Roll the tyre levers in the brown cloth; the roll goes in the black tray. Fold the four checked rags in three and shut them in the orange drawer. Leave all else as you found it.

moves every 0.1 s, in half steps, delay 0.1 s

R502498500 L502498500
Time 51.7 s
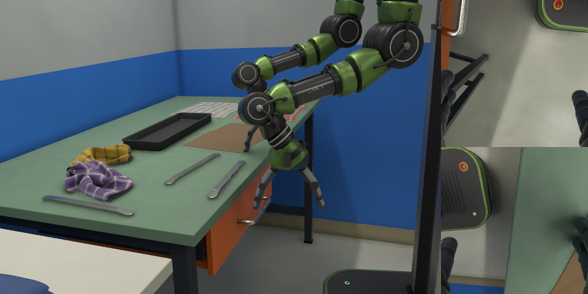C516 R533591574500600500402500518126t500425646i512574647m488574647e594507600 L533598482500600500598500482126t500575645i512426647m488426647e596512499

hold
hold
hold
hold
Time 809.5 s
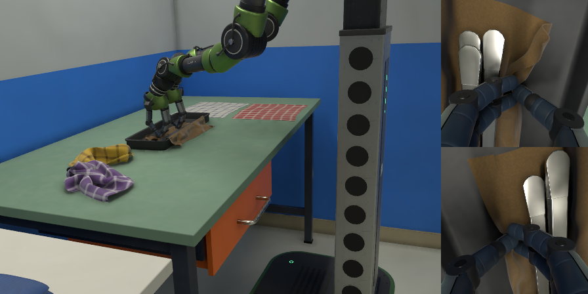C516 R453590661517598492590481460000t500495645i512501647m488505647e540502649 L440588626503600499406503533000t500507646i512495647m488496647e516508564

L502502499
hold
L502504499
L502504499
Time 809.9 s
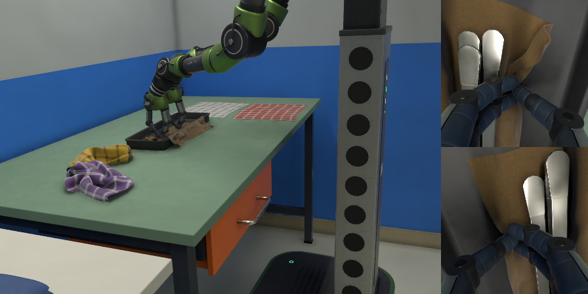C516 R453590661517598492590481460000t500495645i512501647m488505647e540502649 L440588626503600499406503533000t500507646i512495647m488496647e516508564

L502506499
hold
hold
hold
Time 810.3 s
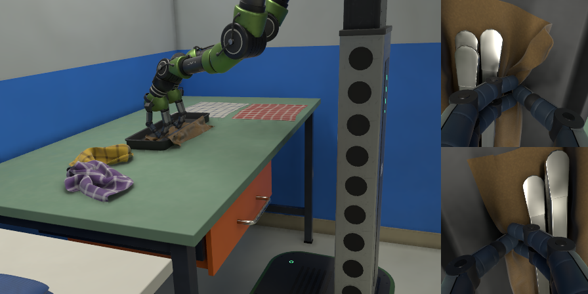C516 R453590661517598492590481460000t500495645i512501647m488505647e540502649 L440589626503600499406503533000t500507646i512495647m488496647e516508564

hold
R503506501500500500500
R501506502502500504500 L502500499
R497506504503500505500
R495504503504500509500
R491504504505500511500
R491506504506500513500
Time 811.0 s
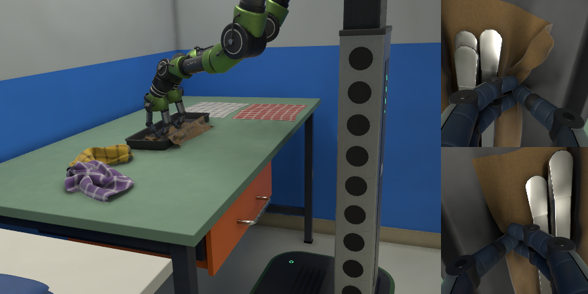C516 R452590662514599494590485459000t500496645i512501647m488505647e541503648 L440589625503600499406503533000t500507646i512495647m488496647e516508564

R489506505506500513500
R491506504506500513500
R489506505506500513500
R489506505506500513500
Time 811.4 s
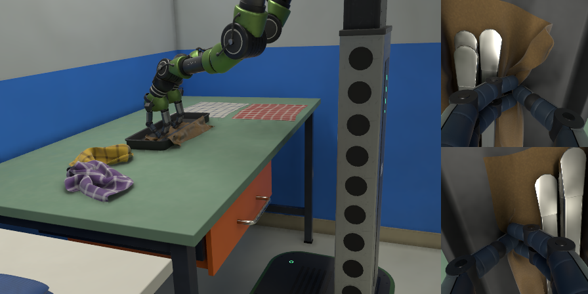C516 R450590663508600497591491459000t500496645i512501647m488505647e542503648 L440589625503600499406503533000t500507646i512495647m488496647e516508564

R489504505505500511500
R491504504504500509500
hold
hold
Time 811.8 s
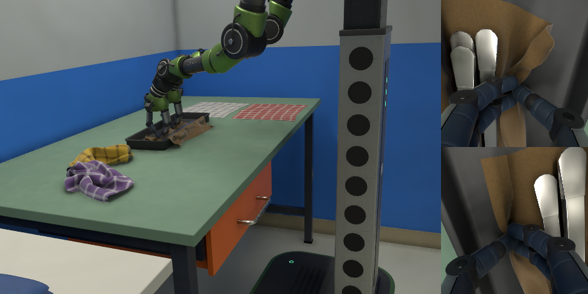C516 R448590663502600499591498459000t500496645i512501647m488505647e543504648 L440589625503600499406503533000t500507646i512495647m488496647e516508564

L502500499
hold
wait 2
R499504503501502502500
R497504504503502505500
